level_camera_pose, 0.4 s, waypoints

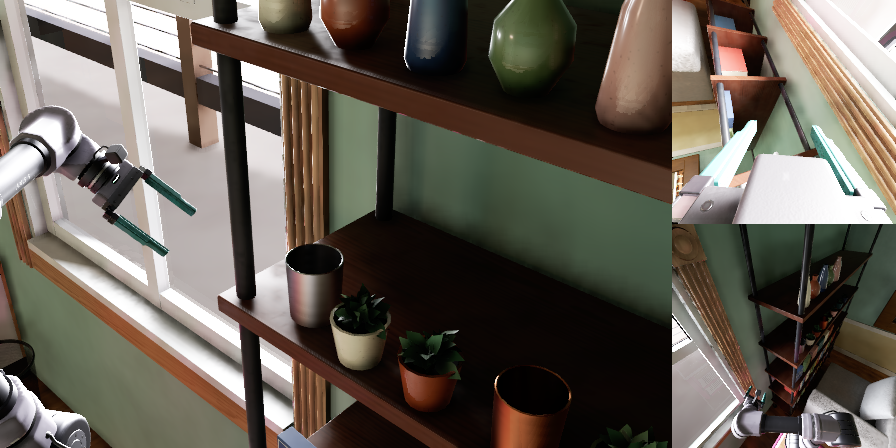R -275 659 1112, 75 65 -7, 41 -39 83, 80. Camera 2135, 0 50 86, 100 0 0
R431665528575565493541461583080

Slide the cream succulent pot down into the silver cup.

R435657500577564500555434551080
